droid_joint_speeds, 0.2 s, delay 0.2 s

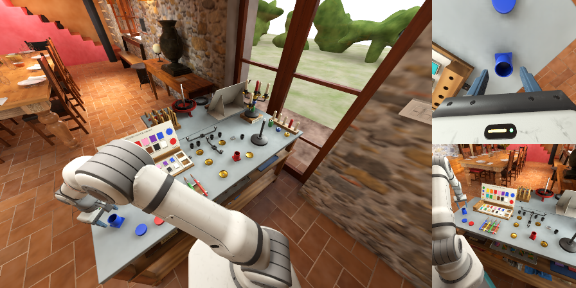R joints -66 47 85 -1 48 -5, 315 564 82, 1 0 -100, -95 31 -1, 62. Torso joints 448. Base. Camera 5 137 745, 72 -11 -68, -15 -99 0

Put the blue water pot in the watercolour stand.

[0.00, 0.08, 0.02, 0.00, -0.10, 0.00, 0.44, 0.000, 0.000, 0.000, 0.00]
